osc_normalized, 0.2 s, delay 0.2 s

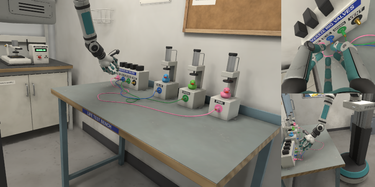R 787 231 126, 76 0 -64, -64 16 -76, 31, tips 0 -23 147, 22 -7 146, 14 19 147, -14 19 146, -22 -7 147. Base. Camera -229 -748 358, 78 57 -27, 60 -79 7

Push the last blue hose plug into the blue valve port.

[-0.070, 0.014, 0.114, -0.047, 0.108, 0.052, 0.62, 0.000, 0.000, 0.000, 0.000, 0.000, 0.000, 0.000, 0.000, 0.000, 0.000, 0.000, 0.000, 0.000, 0.000, 0.000, 0.000, 0.000, 0.000]
